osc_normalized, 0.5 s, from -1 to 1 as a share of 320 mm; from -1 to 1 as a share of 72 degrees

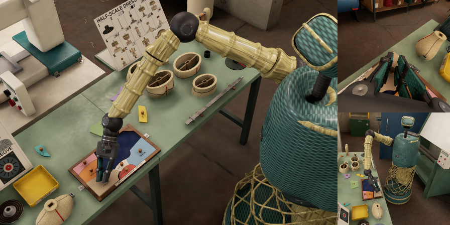R 818 224 822, 5 78 -62, 100 -5 1, 14. Camera 385 977 2176, 13 -64 -76, -99 -17 -2

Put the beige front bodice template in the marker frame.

[0.003, -0.015, 0.000, -0.004, 0.006, 0.000, 1.00]
